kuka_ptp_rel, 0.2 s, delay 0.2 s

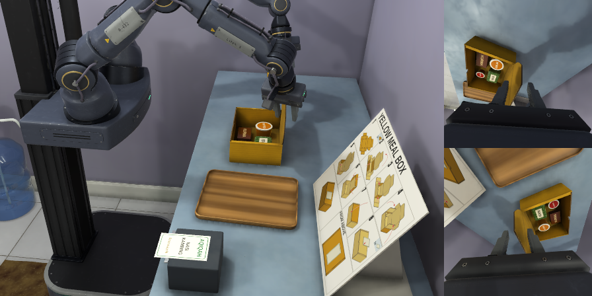R joints -13 53 -27 67 31 59 -91, 635 -144 998, 15 41 -90, -94 33 -1, 39. L joints 2 49 0 68 6 54 -77, 630 158 997, 16 -41 -90, 94 35 1, 40. Torso joints 578. Base. Camera 578 -1299 1593, -9 84 -53, 99 12 2

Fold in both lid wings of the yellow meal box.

R: GRIP(0.4)
L: GRIP(0.0)
